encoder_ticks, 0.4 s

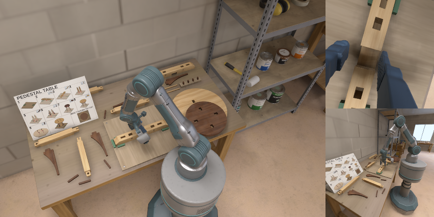R joints -29 36 126 -34 34 -29, 401 118 810, -1 -36 -93, -100 1 0, 58. Torso joints 154. Base. Camera -486 450 2247, 55 -28 -79, -43 -90 2
1717,2456,3480,1660,2435,1718,58,154,0,0,2048

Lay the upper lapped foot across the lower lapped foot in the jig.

1848,2465,3386,1703,2505,1512,58,154,0,0,2048
